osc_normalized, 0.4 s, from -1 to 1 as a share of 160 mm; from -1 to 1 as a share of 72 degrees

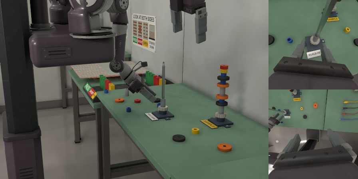R 323 -257 438, 23 23 -95, 17 -97 -20, 94. L 442 250 88, 68 -28 -68, -39 -92 -1, 55. Base. Camera -171 -1098 543, 35 90 -27, 93 -36 -1

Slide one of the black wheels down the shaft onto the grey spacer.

[0.003, 0.004, 0.000, 0.000, 0.000, 0.000, -1.00, 0.186, 0.447, -0.056, 0.002, -0.002, 0.118, -0.41, 0.000, 0.000, 0.000]
